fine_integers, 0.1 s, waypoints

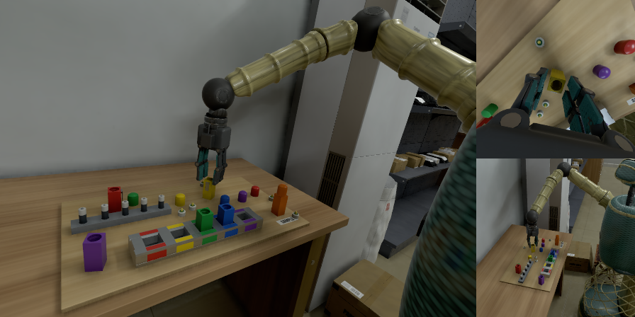R 692 51 85, 0 0 -100, -88 -47 0, 39. Camera 162 448 355, 69 -65 -30, -65 -75 13
69211,5092,8467,-26899,16222,-32,3947

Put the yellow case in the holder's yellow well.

69164,5133,6811,-26782,16368,-101,3950
